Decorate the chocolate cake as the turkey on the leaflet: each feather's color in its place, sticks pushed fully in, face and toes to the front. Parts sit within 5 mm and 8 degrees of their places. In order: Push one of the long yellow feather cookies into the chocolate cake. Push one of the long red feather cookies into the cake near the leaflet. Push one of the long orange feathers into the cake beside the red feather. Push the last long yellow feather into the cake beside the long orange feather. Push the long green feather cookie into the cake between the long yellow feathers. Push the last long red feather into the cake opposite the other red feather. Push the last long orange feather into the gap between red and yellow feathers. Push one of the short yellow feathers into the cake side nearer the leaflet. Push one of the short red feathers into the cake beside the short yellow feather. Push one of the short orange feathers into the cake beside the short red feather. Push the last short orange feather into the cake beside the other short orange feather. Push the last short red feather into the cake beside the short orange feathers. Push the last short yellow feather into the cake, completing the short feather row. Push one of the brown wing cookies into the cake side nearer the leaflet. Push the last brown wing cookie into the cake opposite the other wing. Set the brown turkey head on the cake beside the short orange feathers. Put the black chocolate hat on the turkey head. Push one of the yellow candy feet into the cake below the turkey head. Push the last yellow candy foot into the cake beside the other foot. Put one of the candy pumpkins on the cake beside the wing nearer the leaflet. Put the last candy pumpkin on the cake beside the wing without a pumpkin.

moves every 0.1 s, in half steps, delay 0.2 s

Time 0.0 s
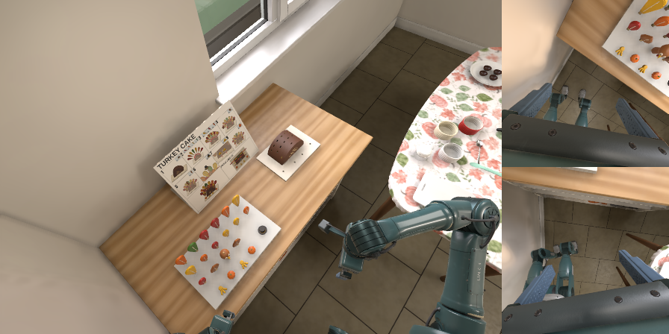C562 R551705283499600500535501594110e622669299 L465717231500600499535501594110e508679172

hold
B500499501
B501496502
B502493504
B504489506
B505485508
B506481509
B507478511
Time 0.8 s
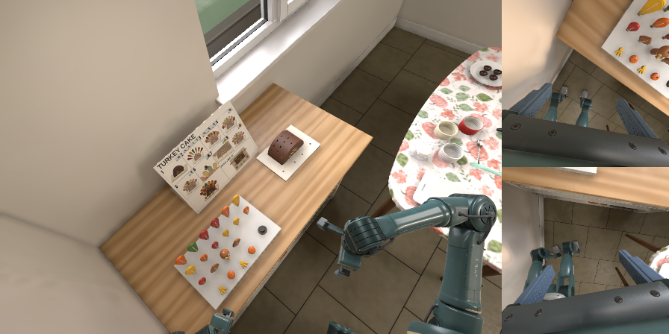C562 R550705285499600500534501594110e621669302 L465717232500600499534500594110e508679173

B508475513
B509472515
B510470515
B511468517
B511466518
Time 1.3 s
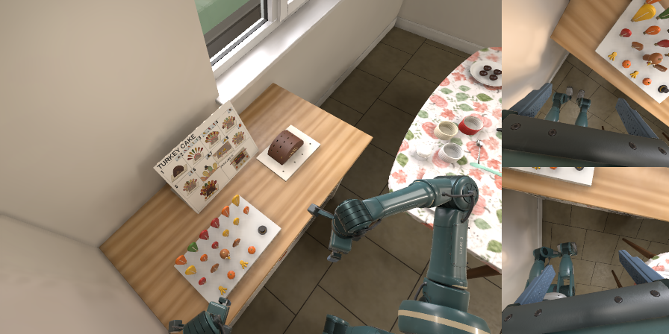C562 R545705296499600500530501595110e616669316 L463717240500600500530500595110e508679182

B512464519
B512463519
B513462520
B513461520
B513461520
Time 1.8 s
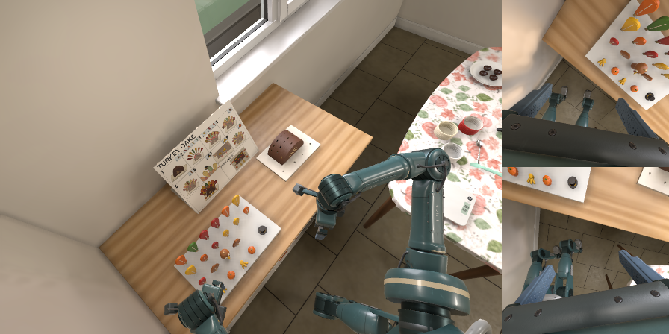C562 R537705312500600499523501597110e606668336 L459717250500600499523501597110e508679196

B513462520
B513463520
B512464519
B512464519
B511465518
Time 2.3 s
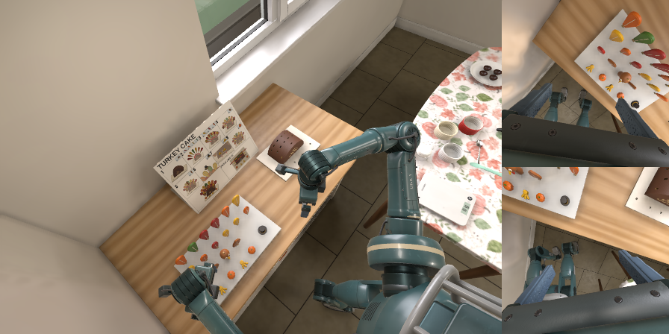C562 R527705329500600499516501599110e594669359 L453717262500600499516501599110e506679211

B511467517
B510470516
B509472515
B508475513
B507478511
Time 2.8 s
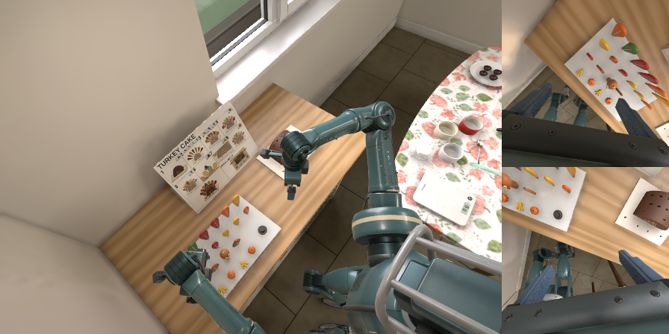C562 R517705343500600499509501600110e581669377 L448717271500600499509501600110e504679225

B506482510
B505485508
B504489506
B502492504
hold
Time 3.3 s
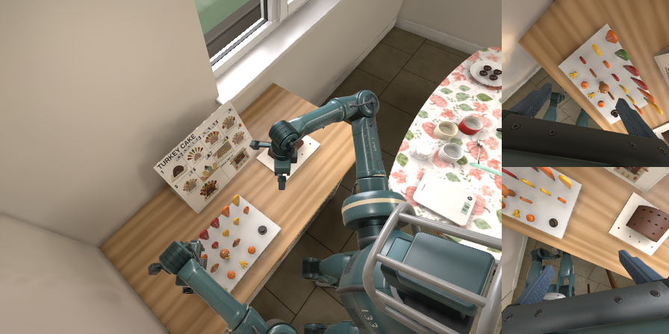C562 R510705352500600499505501600110e573669389 L444717277500600499505501600110e502679233

hold
hold
hold
hold
hold
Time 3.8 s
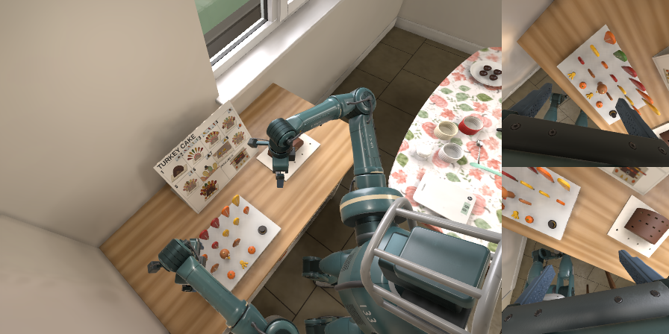C562 R509705353500600499504501600110e572669390 L443717278500600499504501600110e502679234

hold
L503470508508504501500
L506436518520508502500
L512404521528510506500
L517386522532512508500
L520372520534514511500
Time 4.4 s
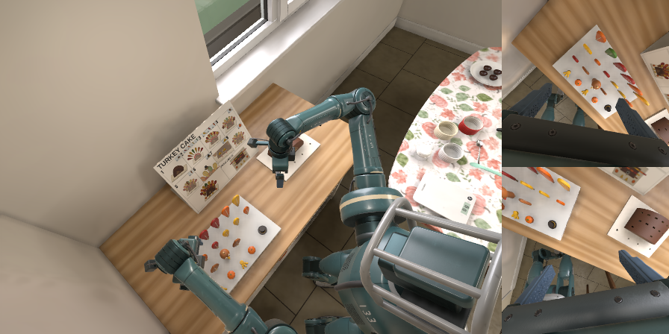C562 R509705353500600499504501600110e572669391 L444708280499600509508491599110e502676232

L525364516534516511500
L531362507533516512500
L536364500532516515500
L539364492532514515500
L544368488531514517500
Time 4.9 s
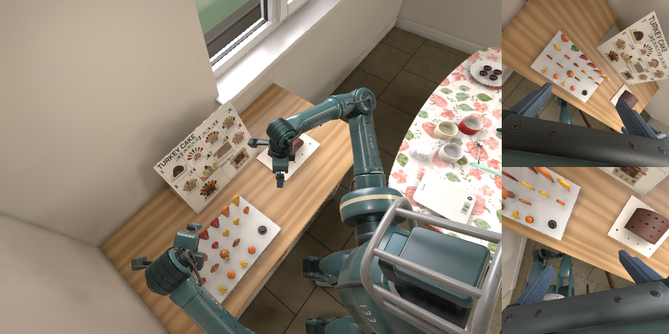C562 R509705353500600499504501600110e572669391 L450676284492593536522467592110e504662221

L550370483529514518500
L553372476528514519500
L556378471528514519500
L555390470525512519500
L549410472520510515500
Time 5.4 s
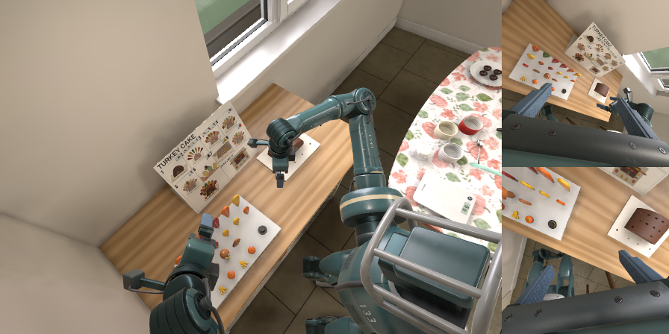C562 R509705353500600499504501600110e572669391 L465637279484575564543447573110e509651208

L538434478514508512500
L522464486508504507500
L506488495
hold
hold
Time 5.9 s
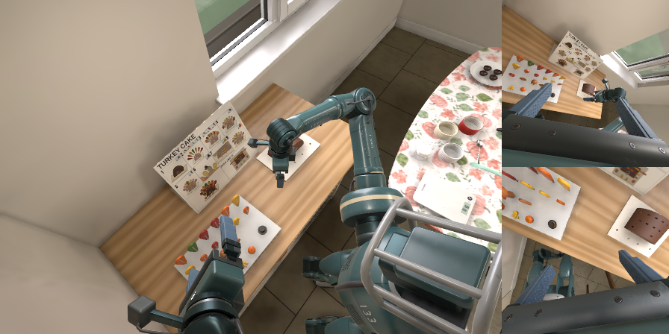C562 R509705353500600499504501600110e572669391 L475619273481564574554444563110e513646199

hold
hold
L498502501
L498502501
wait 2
R480514498500514500460
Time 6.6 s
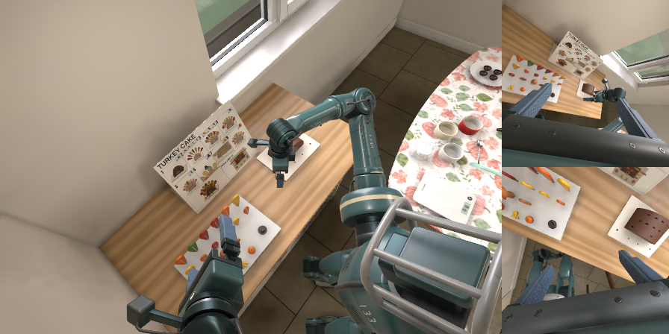C562 R509705353500600499504501600110e572669391 L475619273481564574554444563110e513645199

R458530495500534500460
R442538494500558500460
R438540493500576500500
R441540493500588500500
R444540493501594502460
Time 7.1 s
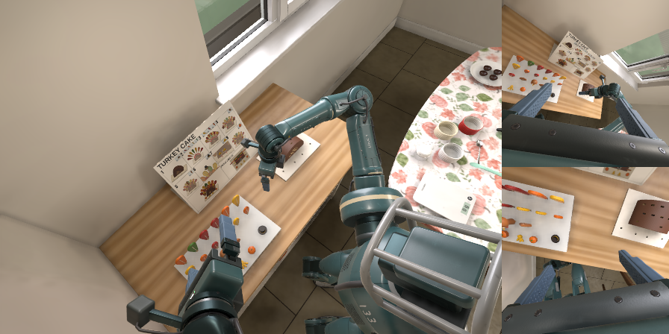C562 R500711352500600500535500594110e567663388 L474619273481564574554444563110e513645199

R447536494501594502460
R447534494500594500460
R449534494500594500460
R449536494501596502460
R447538494501594502468e450498476
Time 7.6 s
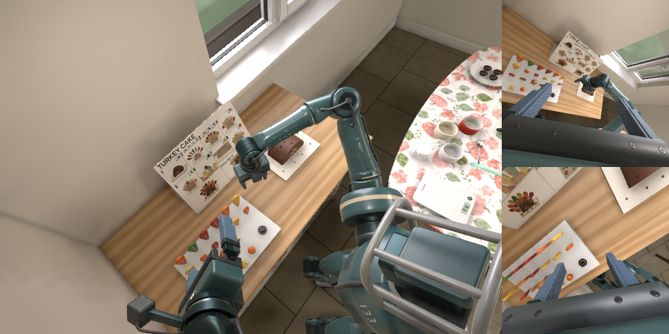C562 R485721350501600500594499534065e555653379 L475619273481564574554444563110e513645199

R445540495500592503500e445516485
R442546494501590502500e444534493
R444550493501580502500e444540493
R459552494500554500500e455530492
R475546497498528501500
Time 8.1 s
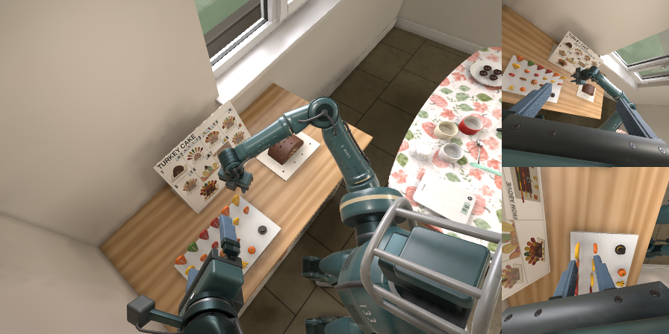C562 R472731349500600500591500458029e540654372 L475619273481564574554444563110e513645199

R489528499500510503500
hold
hold
hold
R499522506500500500494
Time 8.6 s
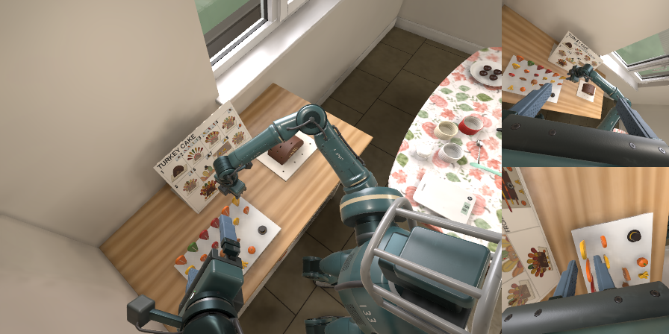C562 R465741348500600500576500435029e532659370 L475619273481564574554444563110e513645199

R496546508
R495574507500500503494
R497586502500500503500
R500568500500500500494
R500534500
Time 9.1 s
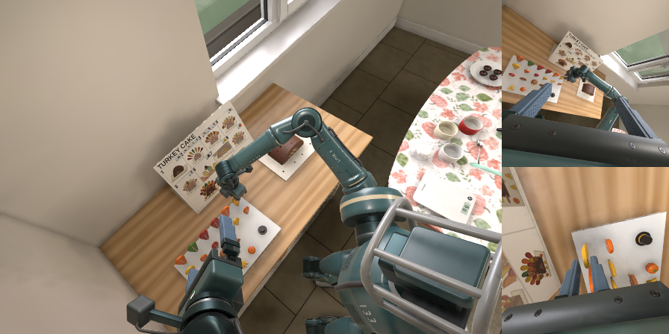C562 R465752349499600500576501435018e530662371 L475619273481564574554444563110e513645199

R500512500500500500496
hold
R500500500500500500497
hold
hold
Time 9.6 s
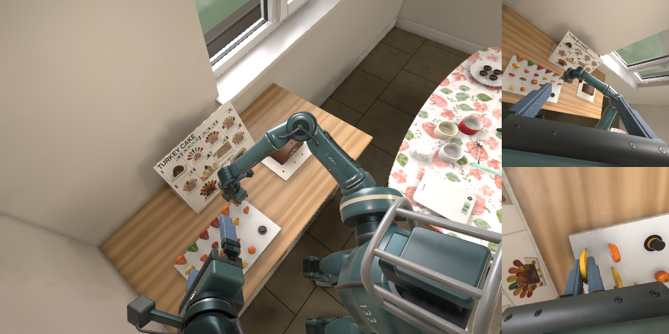C562 R465759349499600500576500435009e527666370 L475619273481564574554444563110e513645199

hold
R500480500
R501458502
R509454511
R518458526498500501500
R536464553497500502500 L500500500
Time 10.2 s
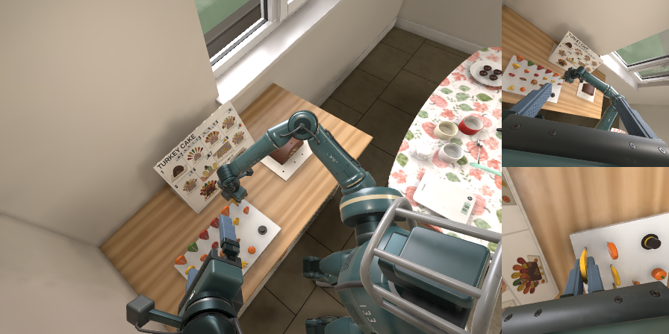C562 R465755349499600500576500435008e528664370 L474619273481564574554444563110e513645199

R553466578495500504500
R568468594492502506500e611526570
R573470600492502509500e622548572
R569476594492502506500e613564559
R562478586492502506500e599574545
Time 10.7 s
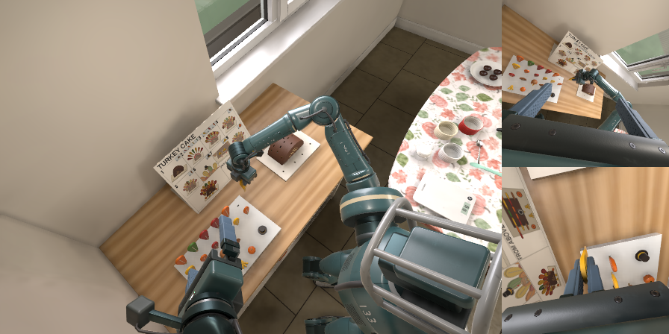C562 R476745365496600496576501435008e548664383 L474619273481564574554444563110e513645199

R557480580492500506500e588606538
R550482570494500505500e563650529
R545486567494500505500e533668510
R548486571494502505500e518638494
R561482584492502506500e521588488
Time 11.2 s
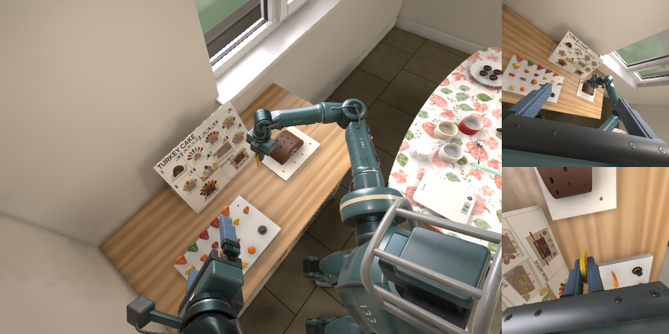C562 R492739388488599488575501434008e573692396 L475619273481564574554444563110e513645199

R575478599492504506500e534542491
R577476605491504507500e534502498
R577476608491502507500e531484501
R573478606492500506500e520474502
R571480600494500505500
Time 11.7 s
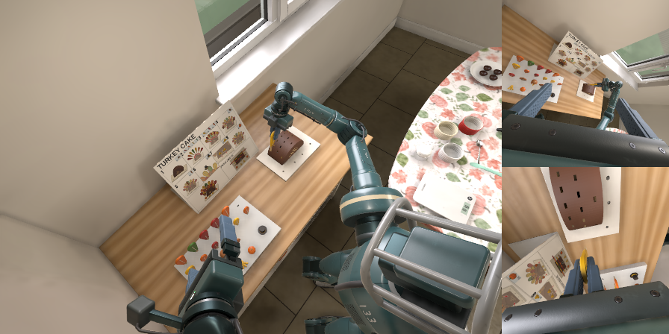C562 R508734411481596480574500433008e580713394 L475619273481564574554444563110e513645199

R558486584495502504500
R542496563
R525508539
R510514520503500500500
R503510508
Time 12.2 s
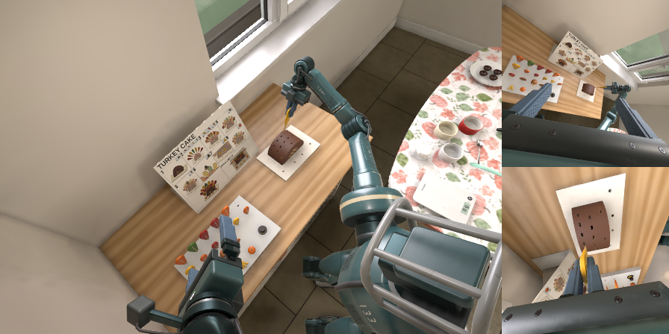C562 R525730435476593474573499432008e582708395 L475619273481564574554444563110e513645199

hold
hold
hold
hold
R499510498
R499522498500502500500
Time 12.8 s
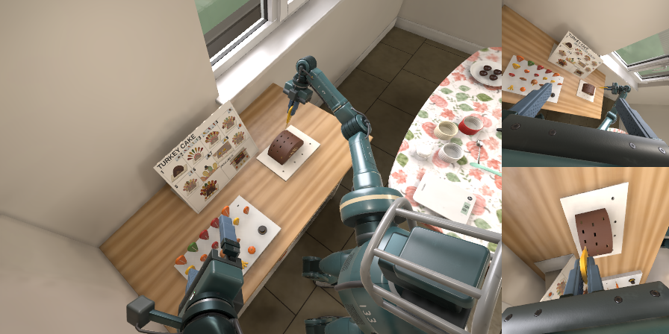C562 R526732437476594475573500432008e582708395 L475619273481564574554444563110e513645199

R500528497500504500500
R500526497
R500516497
hold
R500500500
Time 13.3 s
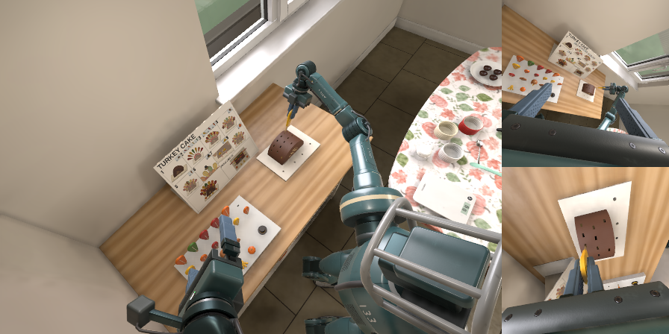C562 R526738436476594475572500431008e583711394 L475619273481564574554444563110e513645199

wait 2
R500502500
R499504498500502497500
R499506498
R499504498500500500500
R499508498
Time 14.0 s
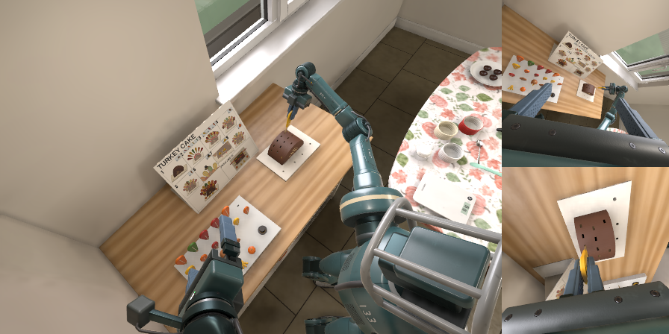C562 R526739436477594476572500430008e583711394 L475619273481564574554444563110e513645199

R498510497
R498510497
R498510497
R496510498
R496510498
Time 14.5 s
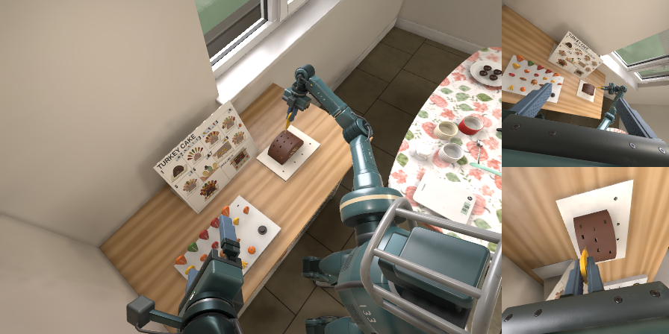C562 R526741436476594475572500430008e584712394 L475619273481564574554444563110e513645199

R498510497
R498512497
R498512497
R498510497
R498510497
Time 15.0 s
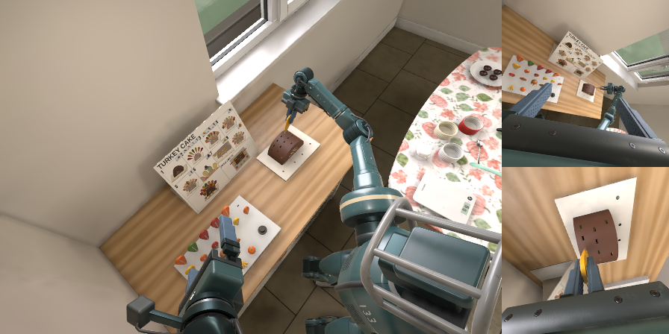C562 R525744435476594476572500430008e584714394 L475619273481564574554444563110e513645199

R498510497
R498510497
hold
hold
R498500501500500500521
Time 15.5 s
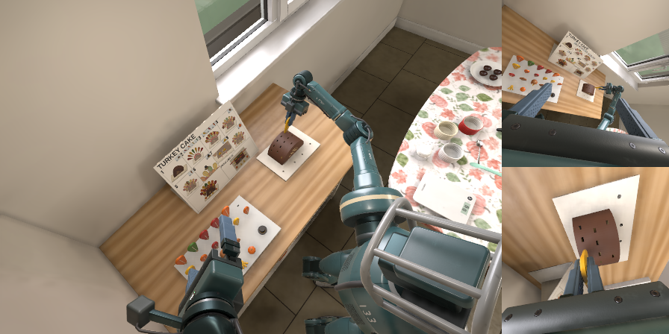C562 R524747434476594476572500430008e585715393 L475619273481564574554444563110e513645199

hold
R500500500
hold
hold
hold
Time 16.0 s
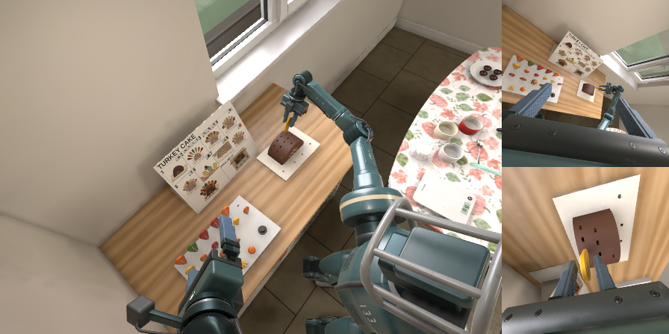C562 R524747434476594476572500430029e585715393 L475619273481564574554444563110e513645199

hold
R504484505
R511460511
R511446511
R509450508
R497462492499506498500
R483476472496518495500
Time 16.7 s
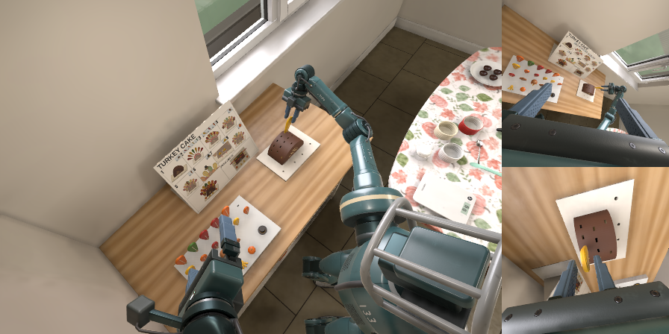C562 R526741436476594476572500430029e584712394 L475619273481564574554444563110e513645199

R466486450491536489500e510498500
R454492435485554484500
R449496428481568482500
R446500425480578480500
R446502428478582479500
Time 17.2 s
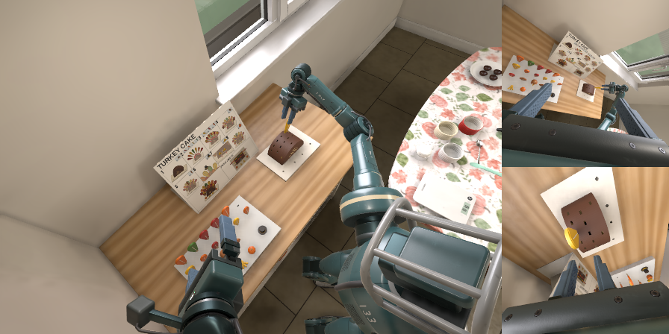C562 R520733427477594476552491415029e584711394 L475619273481564574554444563110e513645199

R447500430478582479500
R447500430478584479500
R448502427477584477500
R446502428478580479500
R446502428482572481500
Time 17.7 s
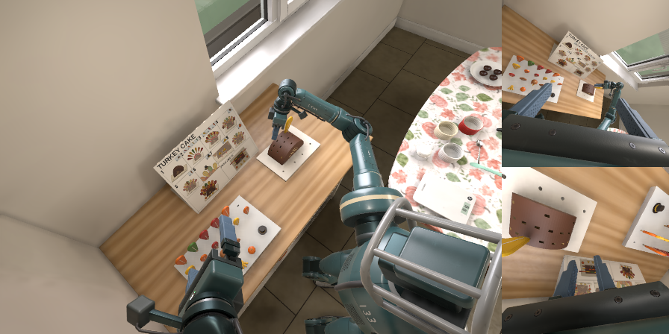C562 R506734407477594475478470407029e583710394 L475619273481564574554444563110e513645199

R451502431486556486500
R458500444490536490500
R473500465493520495500
hold
hold
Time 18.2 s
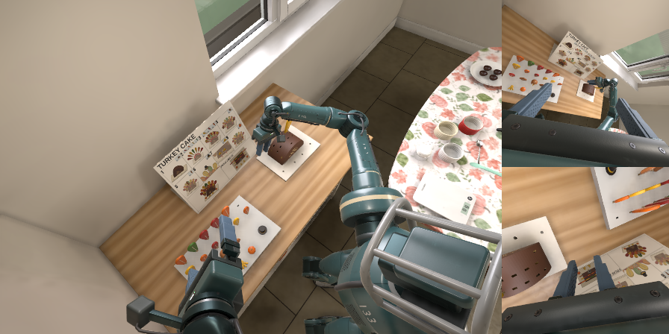C562 R493734389477594475428466439029e577701396 L475619273481564574554444563110e513645199

hold
R500500500
B501501500
B504506500
B510514500
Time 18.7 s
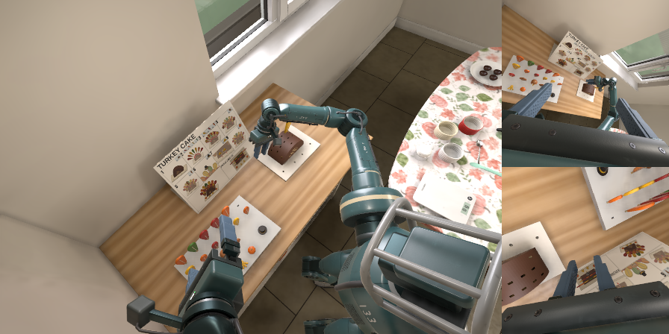C562 R491734387477594474426466442029e576700396 L475619273481564574554444563110e513645199

B517522500
B522527500
B522528500
B520525500
B516520500
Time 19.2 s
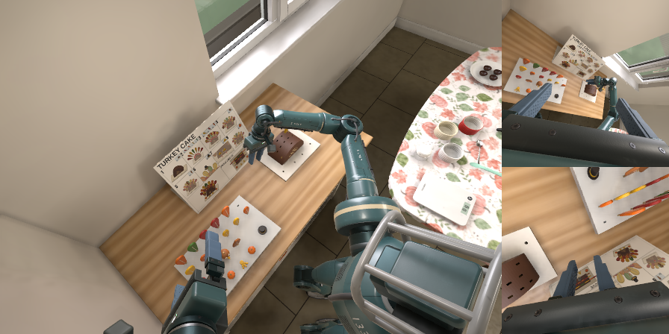C562 R484734379477594474426466442029e570700388 L468619265481564574554444563110e506645191

B509511500
hold
hold
hold
hold
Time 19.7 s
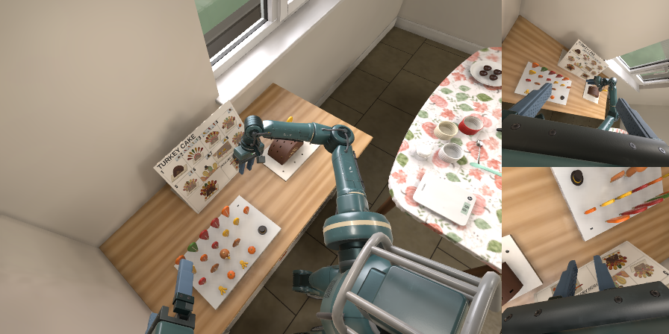C562 R477734370477594475426466442029e562700379 L460619256481564574554443563110e499645183

hold
hold
hold
R484504477498510497500
R467510455492524493500
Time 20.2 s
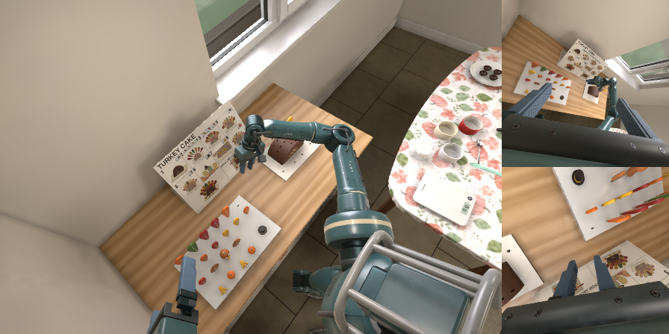C562 R477734371477594474426466442029e563700380 L461619257481564574554444563110e499645183

R454514435486546488500
R448516427480566485500
R446518425477578480500
R446518425474582477500
R445516424474584477500e438450483
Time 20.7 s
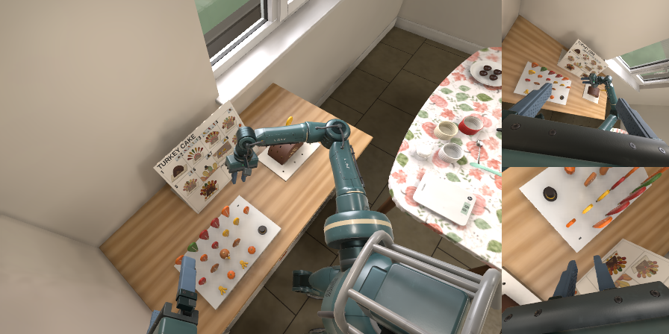C562 R468737358476593473409469472029e556691379 L461619257481564574554444563110e499645183

R444518425474584477500
R445524426476578479500
R446528428478568482500
R458534444486544488500
R472534464492520496500
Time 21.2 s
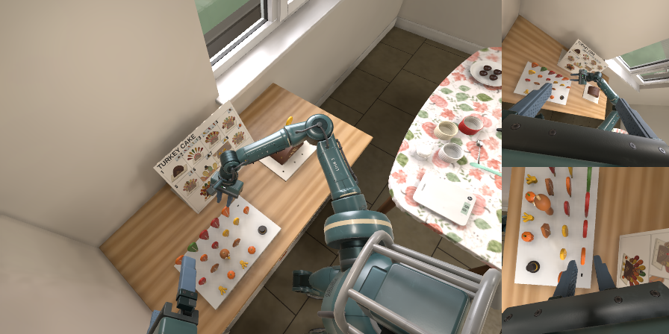C562 R454742338475592470413492548029e539677373 L461619257481564574554444563110e499645183

R485522481497508500500
R493508495498502501500
hold
hold
R500498500
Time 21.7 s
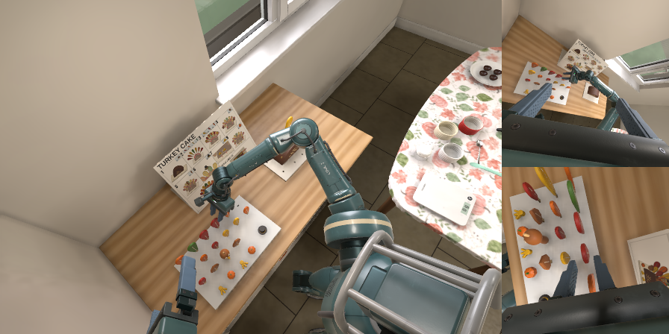C562 R447749329473591469425501566029e529674368 L461619257481564574554444563110e499645183

hold
hold
R500498500
hold
hold
hold
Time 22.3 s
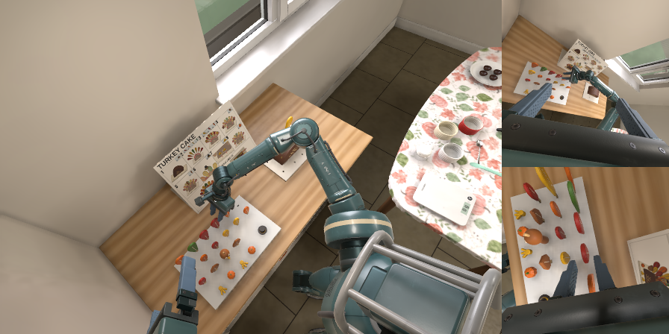C562 R447749329473591469425500566029e529674369 L461619257481564574554444563110e499645183

R492518493502500499494e482488486
R485538484503502498500e463478473
R482550481502502499494e454482467
R484550482500500500494
R489536489500500500494
